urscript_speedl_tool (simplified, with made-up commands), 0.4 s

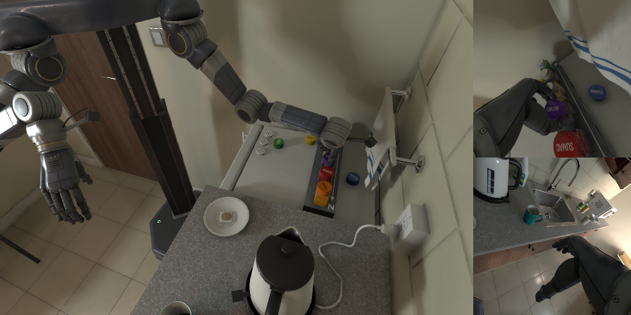R -413 489 371, 0 100 0, 32 0 -95, 96, tips 15 -12 123, 21 106 124, 4 106 125, -13 107 122, -28 104 102. L 297 667 642, 0 100 0, -33 0 -94, 43, tips 16 -16 124, 24 -73 126, 6 -74 125, -10 -40 66, -21 -39 59. Base. Camera 791, -5 71 71, 100 7 0

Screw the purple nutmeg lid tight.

right: speedl(in_tool([-0.001, -0.001, 0.000, 0.00, 0.00, 0.00]), a=5)
right: rq_move(0)
right: set_thumb([0.000, 0.000, 0.000])
right: set_index([0.000, 0.000, 0.000])
right: set_middle([0.000, 0.000, 0.000])
right: set_ring([0.000, 0.000, 0.000])
right: set_little([0.000, 0.000, 0.000])
left: speedl(in_tool([-0.001, 0.000, 0.000, -0.01, 0.00, 2.00]), a=5)
left: rq_move(189)
left: set_thumb([0.004, -0.041, -0.009])
left: set_index([-0.002, 0.019, -0.005])
left: set_middle([0.000, 0.018, -0.004])
left: set_ring([0.000, 0.000, -0.012])
left: set_little([0.003, -0.001, -0.010])
set_base([0.000, 0.000, 0.000])
